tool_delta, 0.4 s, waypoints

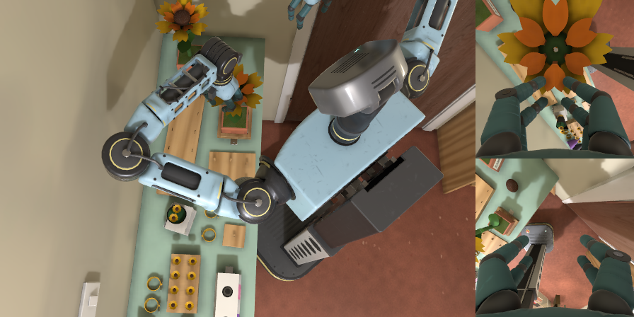R 202 931 722, -1 100 1, 79 0 62, 74, tips 19 -45 131, 19 45 131, -19 45 131, -19 -45 131. L -39 993 480, 0 100 0, 84 0 -54, 24, tips 19 19 131, 19 -20 131, -19 -19 131, -19 18 131. Base. Camera 1284, 0 95 30, 100 0 0

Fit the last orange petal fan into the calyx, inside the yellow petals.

R500500500500500500501t500499500i500501500m500501500r500499500 L499500505500500500485t500498499i500503499m500500500r500500500 B500500500
